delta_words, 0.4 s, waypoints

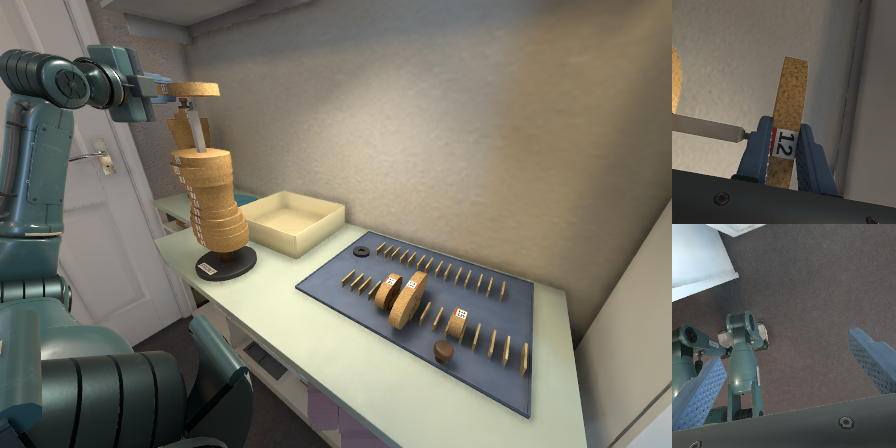R 448 206 -130, 0 100 0, 74 0 -67, 110. L -352 -27 577, 12 1 99, 1 -100 0, 21. Base. Head 42 26. Camera 428, 0 44 90, 100 0 0

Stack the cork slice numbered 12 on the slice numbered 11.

R right 0 L down 49 away 1 tipaway 0 close 5 E499500
